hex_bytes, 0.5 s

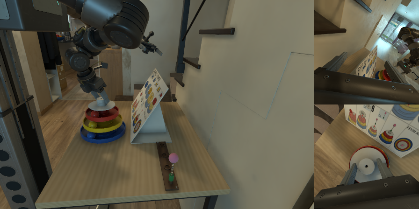R -238 287 692, 25 89 39, 84 0 -54, 58. L -20 97 1058, 44 23 -87, -84 -24 -49, 110. Camera 459, 3 40 92, 100 -6 0

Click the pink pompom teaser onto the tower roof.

6E0AF85E474E89F918A3D800800800800800800000
